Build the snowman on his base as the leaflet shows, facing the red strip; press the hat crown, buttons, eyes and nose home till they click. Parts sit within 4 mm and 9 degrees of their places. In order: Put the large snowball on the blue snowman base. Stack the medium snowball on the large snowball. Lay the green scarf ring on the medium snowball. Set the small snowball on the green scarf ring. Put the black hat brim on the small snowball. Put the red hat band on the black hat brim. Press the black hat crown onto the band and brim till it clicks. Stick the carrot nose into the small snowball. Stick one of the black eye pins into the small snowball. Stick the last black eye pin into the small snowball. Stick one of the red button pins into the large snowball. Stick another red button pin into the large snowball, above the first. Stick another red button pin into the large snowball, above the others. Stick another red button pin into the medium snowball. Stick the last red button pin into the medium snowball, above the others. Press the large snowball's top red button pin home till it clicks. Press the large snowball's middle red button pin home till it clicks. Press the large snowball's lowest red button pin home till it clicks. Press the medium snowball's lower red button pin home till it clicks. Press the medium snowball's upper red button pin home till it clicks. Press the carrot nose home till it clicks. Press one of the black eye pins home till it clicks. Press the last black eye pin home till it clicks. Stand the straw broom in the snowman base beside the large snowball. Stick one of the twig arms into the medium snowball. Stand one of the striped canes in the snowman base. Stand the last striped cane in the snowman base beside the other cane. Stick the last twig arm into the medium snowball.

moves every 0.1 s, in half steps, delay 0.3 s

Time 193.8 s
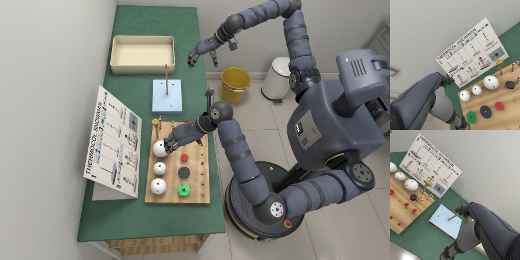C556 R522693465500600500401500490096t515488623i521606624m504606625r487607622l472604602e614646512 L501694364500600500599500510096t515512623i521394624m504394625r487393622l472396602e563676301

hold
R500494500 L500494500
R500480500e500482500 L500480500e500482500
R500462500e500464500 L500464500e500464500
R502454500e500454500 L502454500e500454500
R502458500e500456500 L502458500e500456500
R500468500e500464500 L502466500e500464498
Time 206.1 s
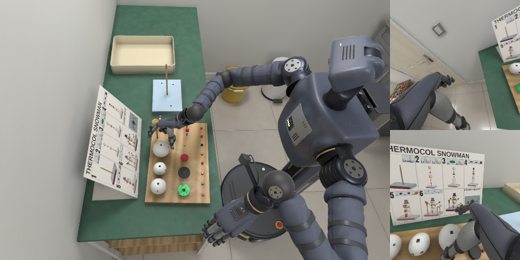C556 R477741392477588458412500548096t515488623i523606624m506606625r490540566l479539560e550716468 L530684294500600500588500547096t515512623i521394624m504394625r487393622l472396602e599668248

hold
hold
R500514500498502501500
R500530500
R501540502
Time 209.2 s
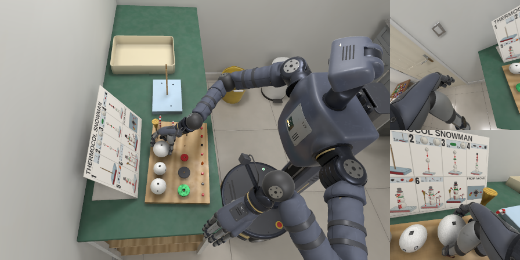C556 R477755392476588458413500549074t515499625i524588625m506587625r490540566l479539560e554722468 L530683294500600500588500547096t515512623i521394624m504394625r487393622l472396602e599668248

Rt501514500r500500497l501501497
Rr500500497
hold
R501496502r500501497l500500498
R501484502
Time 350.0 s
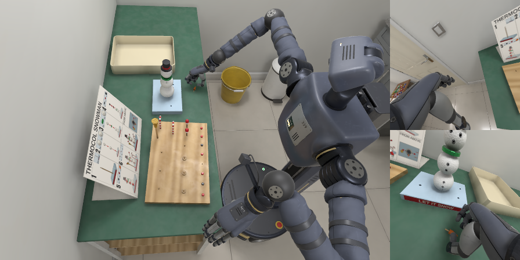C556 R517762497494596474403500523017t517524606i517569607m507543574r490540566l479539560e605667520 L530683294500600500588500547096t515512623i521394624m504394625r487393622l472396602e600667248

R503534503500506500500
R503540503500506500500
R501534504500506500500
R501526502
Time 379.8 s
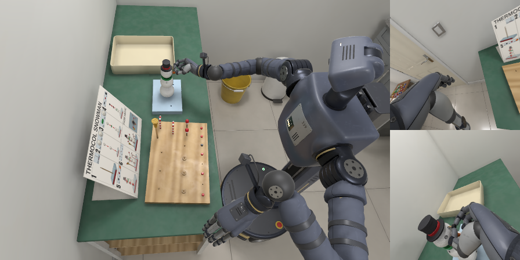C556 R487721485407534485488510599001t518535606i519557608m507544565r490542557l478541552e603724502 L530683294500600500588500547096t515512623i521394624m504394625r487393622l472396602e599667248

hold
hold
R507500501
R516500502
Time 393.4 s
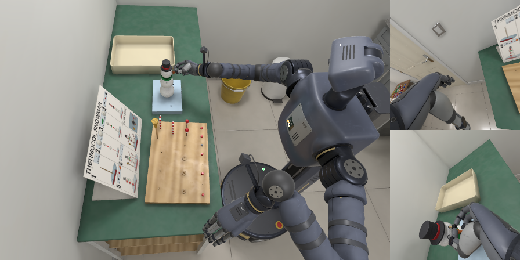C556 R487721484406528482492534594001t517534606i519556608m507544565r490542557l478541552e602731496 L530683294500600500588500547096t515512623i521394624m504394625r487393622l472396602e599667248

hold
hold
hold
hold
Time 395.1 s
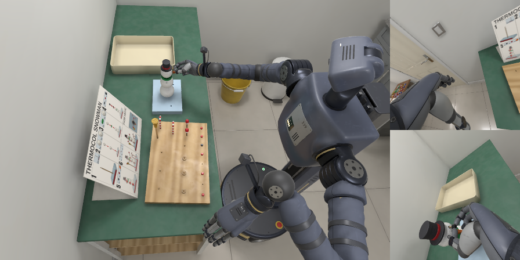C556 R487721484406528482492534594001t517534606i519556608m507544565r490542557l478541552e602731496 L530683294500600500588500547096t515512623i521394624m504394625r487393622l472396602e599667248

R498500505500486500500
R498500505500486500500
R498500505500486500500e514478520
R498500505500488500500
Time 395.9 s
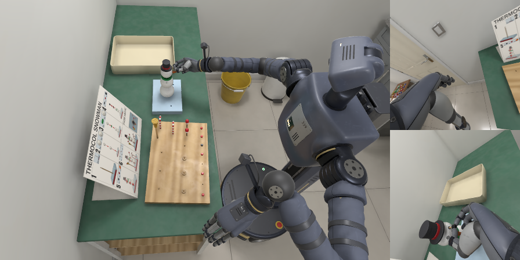C556 R487721485410528465475534591001t517534606i519556608m507544565r490542557l478541552e608724503 L530683294500600500588500547096t515512623i521394624m504394625r487393622l472396602e599667248

hold
R497500499
hold
hold
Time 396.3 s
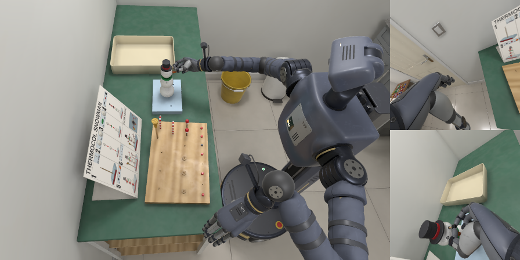C556 R487721485411528465475534591001t517534606i519556608m507544565r490542557l478541552e608724503 L530683294500600500588500547096t515512623i521394624m504394625r487393622l472396602e599667248

hold
R497498499
hold
hold
R498502501
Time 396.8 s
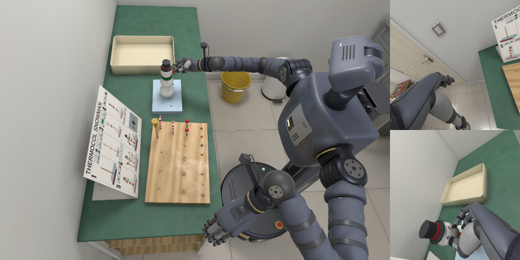C556 R486721485411528465475534591001t517534606i519556608m507544565r490542557l478541552e608724503 L530683294500600500588500547096t515512623i521394624m504394625r487393622l472396602e599667248

hold
R498502501
R497504499
hold
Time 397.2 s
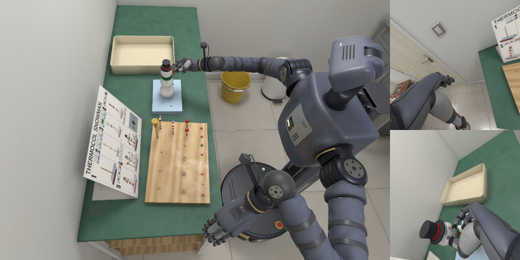C556 R486720485411528465475534591001t517534606i519556608m507544565r490542557l478541552e608724503 L530683294500600500588500547096t515512623i521394624m504394625r487393622l472396602e599667248

R499500498
hold
R499498498
R497498499
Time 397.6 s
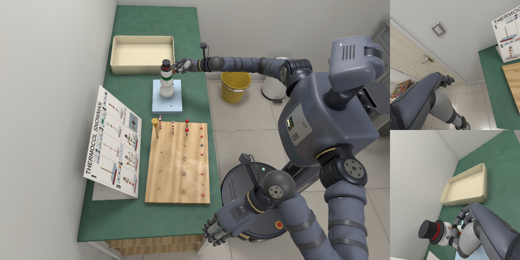C556 R486721485411528465475534591001t517535606i519556608m507544565r490542557l478541552e608724503 L530683294500600500588500547096t515512623i521394624m504394625r487393622l472396602e599667248

R497496499
hold
hold
R496502501
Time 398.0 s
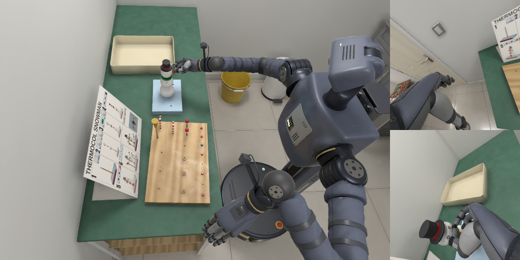C556 R486721485411528465475534591001t517535606i519556608m507544565r490542557l478541552e608724503 L530683294500600500588500547096t515512623i521394624m504394625r487393622l472396602e599667248

hold
R497502499
R497504499
hold
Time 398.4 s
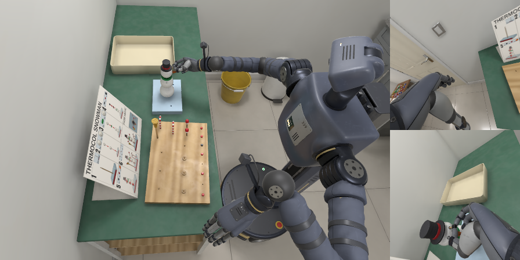C556 R486720485411528465475534591001t517535606i519556608m507544565r490542557l478541552e607724503 L530683294500600500588500547096t515512623i521394624m504394625r487393622l472396602e599667248

R499502498
R499498498
Rt500502499i501496499
hold
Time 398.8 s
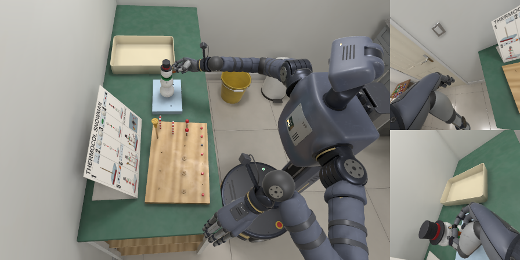C556 R486721485411528465475534591001t517535605i519556608m507544565r490542557l478541552e607724503 L530683294500600500588500547096t515512623i521394624m504394625r487393622l472396602e599667248

R497500499
hold
hold
R502500499
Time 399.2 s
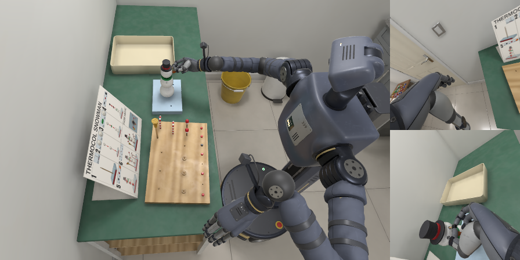C556 R486721485411528465475534591001t517535605i519557608m507544565r490542557l478541552e607724503 L530683294500600500588500547096t515512623i521394624m504394625r487393622l472396602e599667248

R507500501e509494507
R510502503
R509504501
R506504500
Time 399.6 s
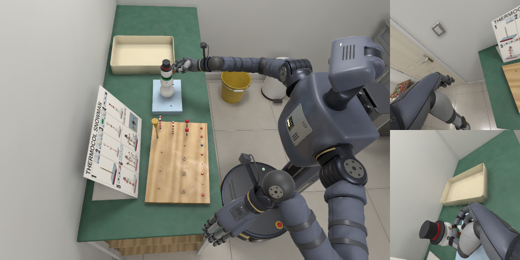C556 R486721485411528465475534591001t517535605i519557608m507544565r490542557l478541552e608724503 L530683294500600500588500547096t515512623i521394624m504394625r487393622l472396602e599667248

hold
hold
R499502496
R496502495
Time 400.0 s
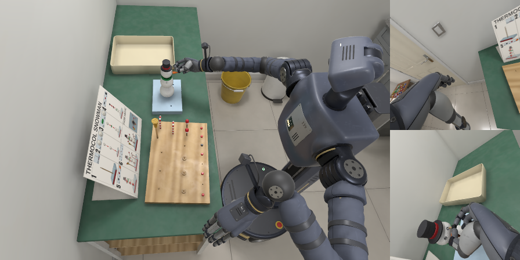C556 R488721485411528465475534591001t517535606i519557609m507544565r490542557l478541552e609724504 L530683294500600500588500547096t515512623i521394624m504394625r487393622l472396602e599668248

hold
hold
hold
R499500498
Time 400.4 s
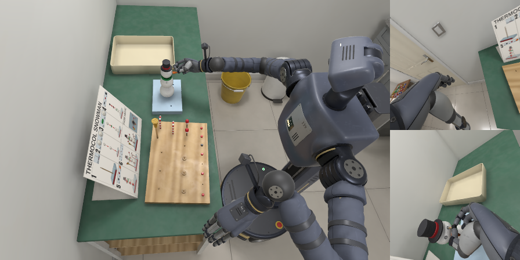C556 R487721485411528465475534591001t517535606i519557609m507544565r490542557l478541552e609724503 L530683294500600500588500547096t515512623i521394624m504394625r487393622l472396602e599668248

hold
R497500499
hold
hold
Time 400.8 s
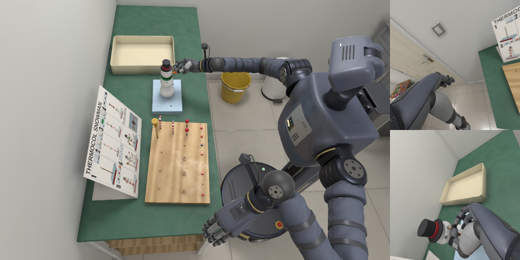C556 R487721485411528465475534591001t517535606i519557609m507544565r490542557l478541552e609724503 L530683294500600500588500547096t515512623i521394624m504394625r487393622l472396602e599668248

hold
R499498498
R497498499
hold
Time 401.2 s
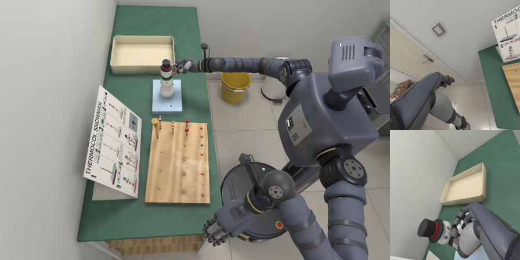C556 R487722485411528465475534591001t517535606i519557609m507544565r490542557l478541552e608724503 L530683294500600500588500547096t515512623i521394624m504394625r487393622l472396602e599668248

hold
hold
R499500498500504500500
R499500498500506500500
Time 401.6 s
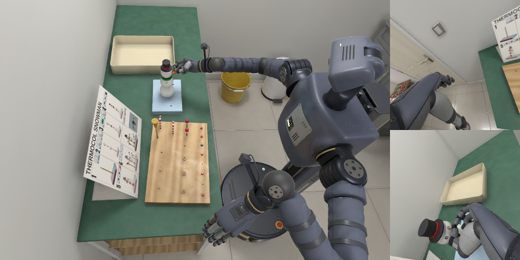C556 R487721485411528465475534591001t517535606i519557609m507544565r490542557l478541552e608724503 L530683294500600500588500547096t515512623i521394624m504394625r487393622l472396602e599668248

R499498496500508500500
R500500496500510500500
R501500497500512500500
R499500498500512500500
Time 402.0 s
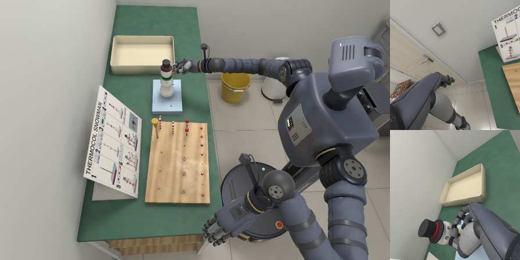C556 R487721485410528467477534591001t517535606i519557609m507544565r490542557l478541552e608725502 L530683294500600500588500547096t515512623i521394624m504394625r487393622l472396602e599668248

R499500498500510500500
R499500498500508500500
hold
hold
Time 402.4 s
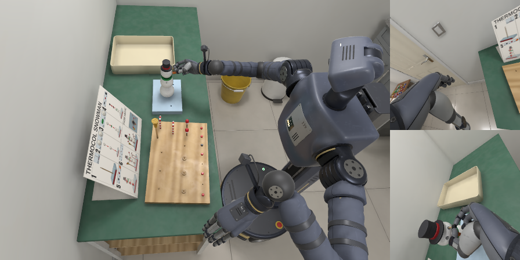C556 R487721484407528475485534593001t517535606i519557609m507544565r490542557l478541552e605728499 L530683294500600500588500547096t515512623i521394624m504394625r487393622l472396602e599668248

hold
hold
hold
hold
hold
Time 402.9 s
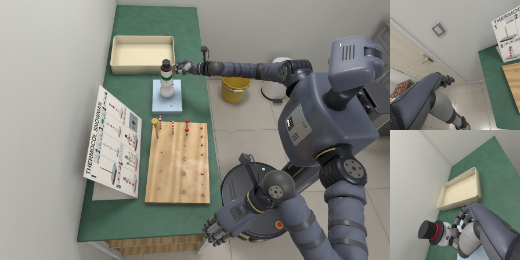C556 R487721484407528477487534593001t517535606i519557609m507544565r490542557l478541552e604730498 L530683294500600500588500547096t515512623i521394624m504394625r487393622l472396602e599668248

hold
R497500499
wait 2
R497500499
hold
R497500497
hold
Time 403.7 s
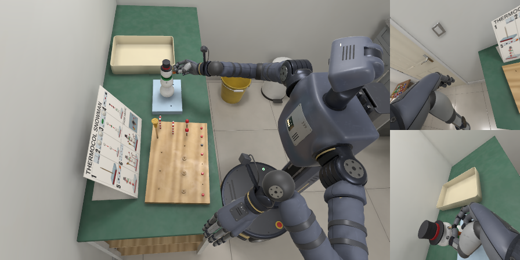C556 R487721484407528477487534593001t517535605i519557609m507544565r490542557l478541552e604730498 L530683294500600500588500547096t515512623i521394624m504394625r487393622l472396602e599668248

R497500499
hold
hold
hold
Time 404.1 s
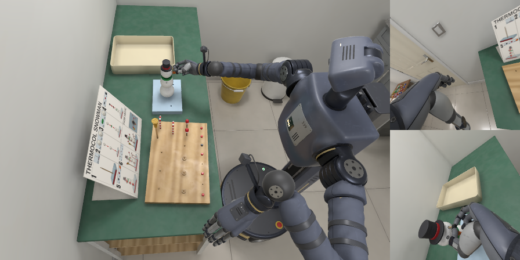C556 R487721484407528477487534593001t517535605i519557608m507544565r490542557l478541552e603730498 L530683294500600500588500547096t515512623i521394624m504394625r487393622l472396602e599668248

R497500499t501501500i501495497
hold
R497498499e498494505
hold
R496498501
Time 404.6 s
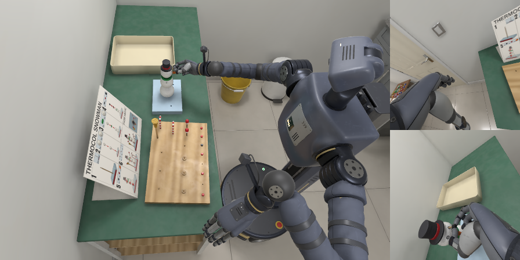C556 R487721484407528477487534593001t517535605i519557608m507544565r490542557l478541552e603730498 L530683294500600500588500547096t515512623i521394624m504394625r487393622l472396602e599668248

hold
R496500501
hold
R498502501
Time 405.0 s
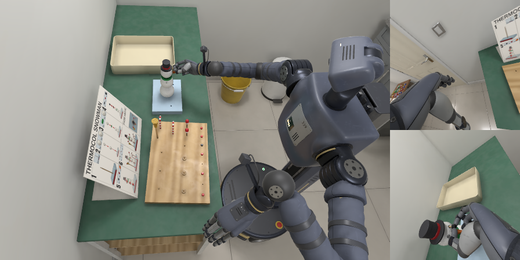C556 R486721484407528477487534593001t518534606i519556607m507544565r490542557l478541552e603729498 L530683294500600500588500547096t515512623i521394624m504394625r487393622l472396602e599668248

hold
R497502499
hold
R497500497
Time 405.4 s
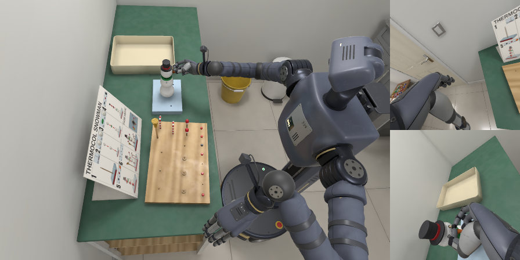C556 R486721484407528477487534593001t518534606i519556607m507544565r490542557l478541552e603729498 L530683294500600500588500547096t515512623i521394624m504394625r487393622l472396602e599668248

R497498497
hold
R498496501
hold
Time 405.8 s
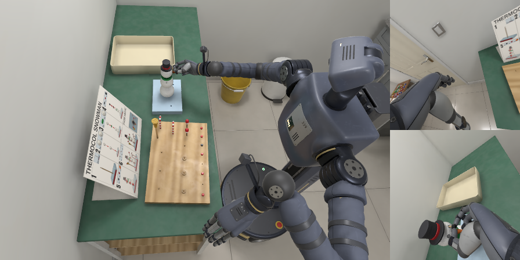C556 R486721484407528477487534593001t518534606i519556607m507544565r490542557l478541552e603729498 L530683294500600500588500547096t515512623i521394624m504394625r487393622l472396602e599668248

R496500501
Rt500503498i500496499
R496502501
hold
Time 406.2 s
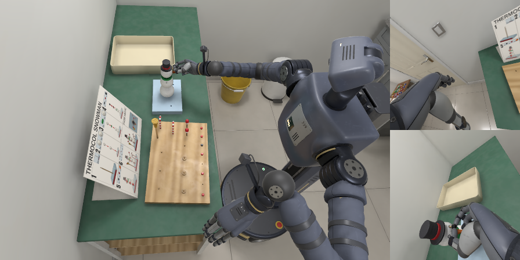C556 R486721484407528477487534593001t518534606i519556607m507544565r490542557l478541552e603729498 L530683294500600500588500547096t515512623i521394624m504394625r487393622l472396602e599668248

R499504498
hold
R499500498
hold
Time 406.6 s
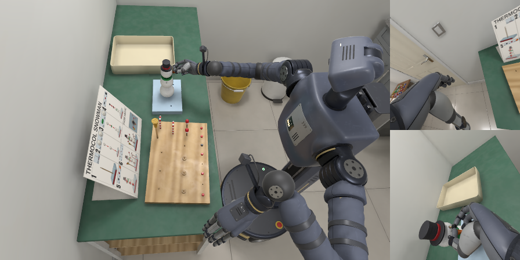C556 R486721484407528477487534593001t518535606i519557608m507544565r490542557l478541552e603729498 L530683294500600500588500547096t515512623i521394624m504394625r487393622l472396602e599668248

hold
hold
R500498500
hold
